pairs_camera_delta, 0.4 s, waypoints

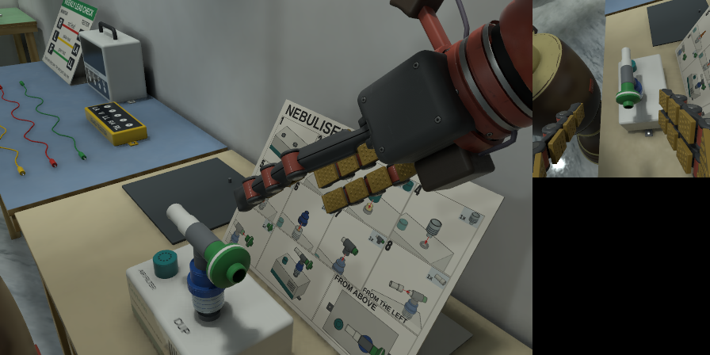R 26 12 407, -58 36 73, 77 -6 64, 90. Camera 550, 1 -87 -49

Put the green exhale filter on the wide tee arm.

done
